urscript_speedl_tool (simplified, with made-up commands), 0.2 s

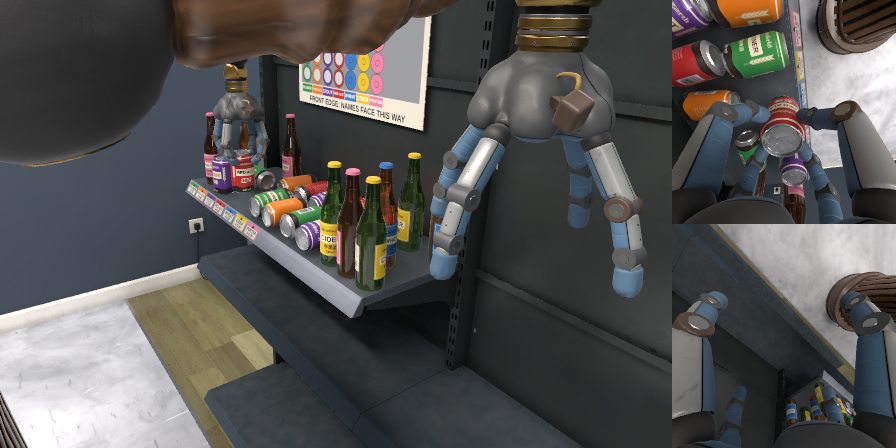R 190 203 467, 0 100 0, -57 0 82, 195, tips 0 -110 179, 109 0 179, 0 109 179, -109 0 179. L -262 359 1358, 0 100 0, -33 0 -94, 59, tips 0 37 178, 40 0 178, 0 -41 178, -39 0 178. Base. Camera 502, 0 38 92, 100 -1 0

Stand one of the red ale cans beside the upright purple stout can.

right: speedl(in_tool([0.000, 0.002, -0.001, 0.00, 0.00, 0.00]), a=5)
right: rq_move(0)
right: set_thumb([0.000, 0.000, 0.000])
right: set_index([0.000, 0.000, 0.000])
right: set_middle([0.000, 0.000, 0.000])
right: set_ring([0.000, 0.000, 0.000])
left: speedl(in_tool([-0.067, -0.045, 0.003, -0.01, 0.00, 1.63]), a=5)
left: rq_move(197)
left: set_thumb([0.000, 0.000, 0.000])
left: set_index([0.000, 0.000, 0.000])
left: set_middle([0.000, 0.000, 0.000])
left: set_ring([0.000, 0.000, 0.000])
set_base([0.000, 0.000, 0.00])
